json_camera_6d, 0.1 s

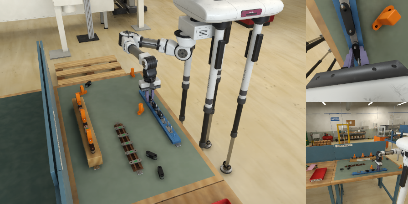R -19 -18 1520, -1 83 56, -93 20 -31, 17. Base. Camera 1738, 1 -82 -57
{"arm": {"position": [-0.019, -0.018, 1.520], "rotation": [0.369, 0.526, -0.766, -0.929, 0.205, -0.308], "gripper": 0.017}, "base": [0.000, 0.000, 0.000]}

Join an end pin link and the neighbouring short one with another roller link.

{"arm": {"position": [-0.019, -0.017, 1.520], "rotation": [0.370, 0.526, -0.766, -0.929, 0.204, -0.308], "gripper": 0.027}, "base": [0.000, 0.000, 0.000]}
